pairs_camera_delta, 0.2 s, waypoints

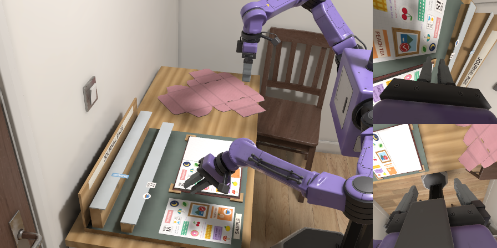R 222 -190 1450, -2 84 55, 18 -54 82, 94. L 15 192 1223, -69 53 49, -70 -66 -28, 19. Base. Camera 919, 2 -84 -55

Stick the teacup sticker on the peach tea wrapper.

R: position x=+0 y=+0 z=+0 | L: position x=-62 y=+16 z=-13 rotation rx=+3.2 ry=-9.4 rz=+14.8 | base forward=+0 left=+0 turn_left=+0.0
